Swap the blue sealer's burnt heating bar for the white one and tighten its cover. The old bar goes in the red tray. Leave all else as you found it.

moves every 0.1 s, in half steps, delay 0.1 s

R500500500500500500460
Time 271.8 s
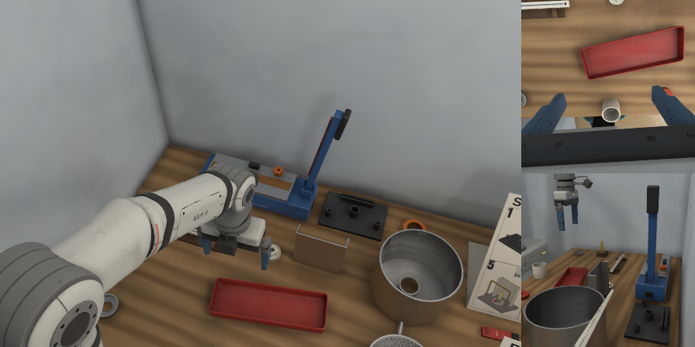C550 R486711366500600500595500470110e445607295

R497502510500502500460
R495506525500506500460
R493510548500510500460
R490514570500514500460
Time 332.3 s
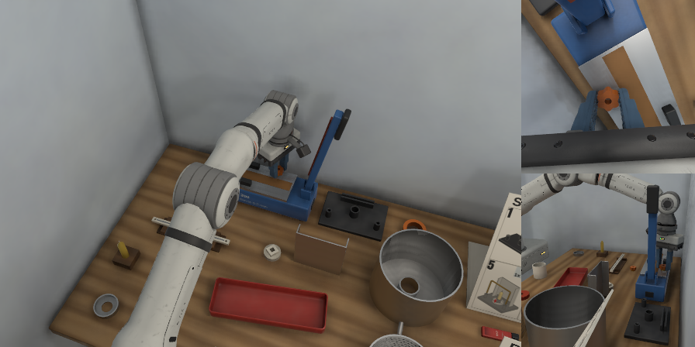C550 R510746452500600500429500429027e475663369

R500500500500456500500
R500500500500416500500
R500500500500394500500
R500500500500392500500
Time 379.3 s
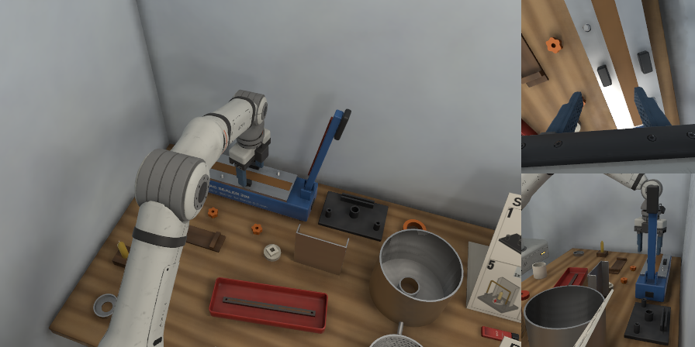C550 R493737437500600501567499574057e464638355

R513530409498564500500
R514554427498560500500
R508570454498542500500
R505568477500522500500
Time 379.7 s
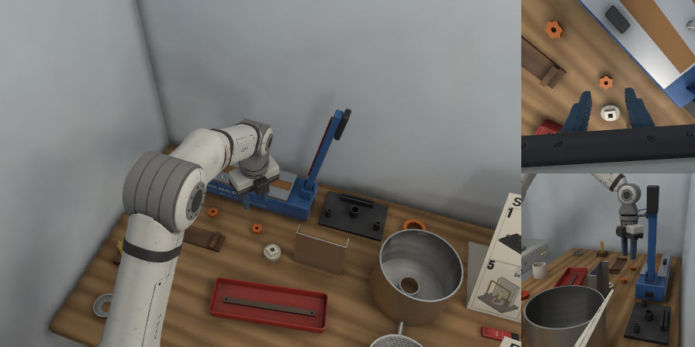C550 R495744419500600501592500539042e466633349

R501556492
R500538498
R500518500
hold
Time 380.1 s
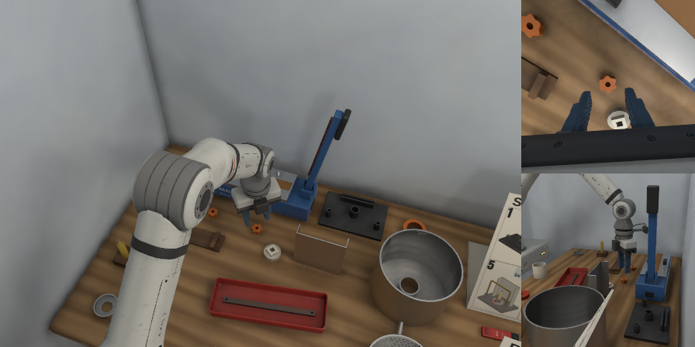C550 R495755418500600501594500533042e468636352

R500498500500500500500
hold
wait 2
R500512500
R500528500
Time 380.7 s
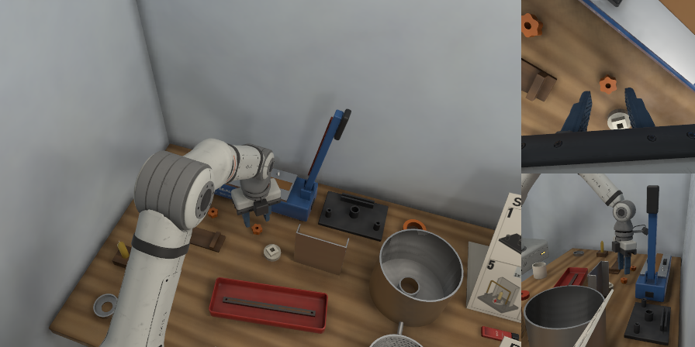C550 R496755418500600501594500533042e468637352

R500540500
R500544500
R500538500
R500530500
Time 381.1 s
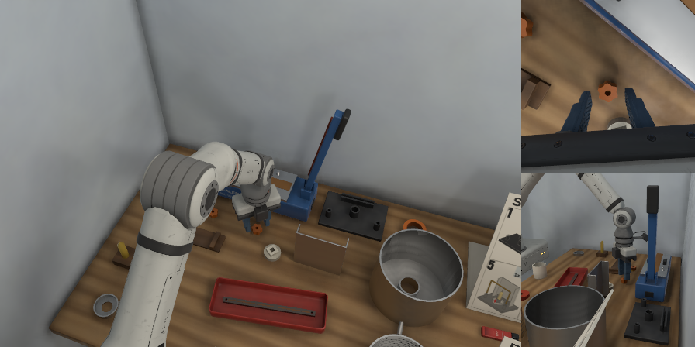C550 R496763418500600500594500533042e469641356

R500514500
hold
hold
R500500498500500500460
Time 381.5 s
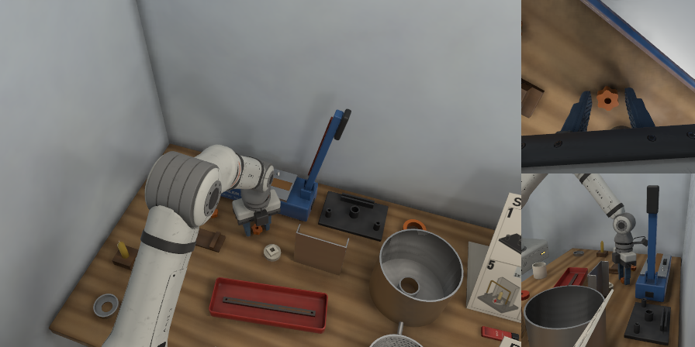C550 R496766418500600501594500533042e470642357

R500500500500500500460
R500500500500500500461
hold
hold
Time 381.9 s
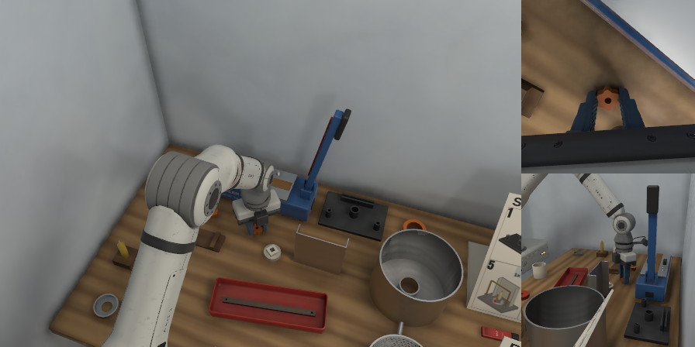C550 R496766418500600501594500533027e470642357

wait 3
R500486500
R500468500
R500442502
R503424508
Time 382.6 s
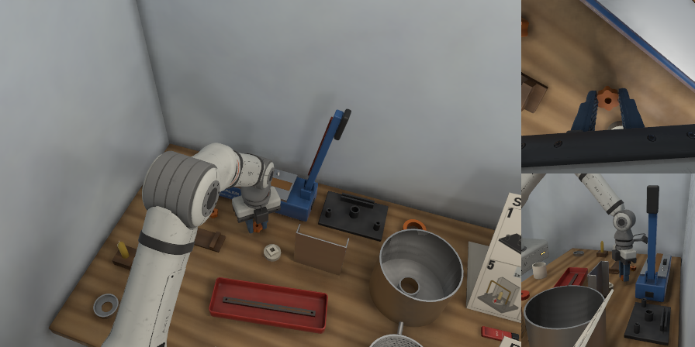C550 R496760418500600501594500533027e469639354

R509412521
R515408536
R524416557
R531432572
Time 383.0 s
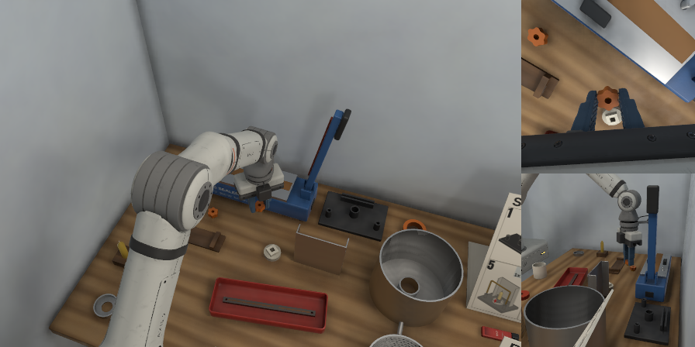C550 R499741425500600501594500533027e467635351

R539458587
R540476595
R537494588
R531504574
